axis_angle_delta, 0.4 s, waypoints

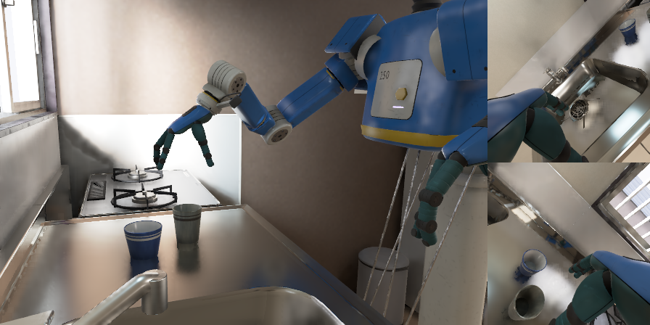R 615 -79 180, -1 -1 -100, 100 0 -1, 96, tips 15 -12 123, 21 106 124, 4 106 125. L 362 476 198, 0 0 -100, -100 0 0, 96, tips 15 12 123, 21 -106 124, 4 -106 125. Base. Camera 710 803 339, -26 -95 -18, -97 26 1

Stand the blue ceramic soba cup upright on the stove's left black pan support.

right position: 10.0 8.9 -7.7; rotation: 0.42 -0.91 0.05 0.6; thumb: 0.0 0.0 0.0
left position: 0.0 0.0 0.0
